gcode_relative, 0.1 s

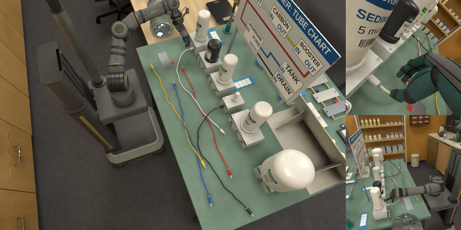R 500 146 95, 12 -10 -99, 3 -99 10, 24, tips 13 20 105, 20 57 105, 5 58 105. Base. Camera 126 -673 1043, 14 39 -91, 94 -34 0

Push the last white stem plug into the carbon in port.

G91 G1 X-13.5 Y-0.4 Z5.9 A0.5 B0.5 C6.1 S24.4
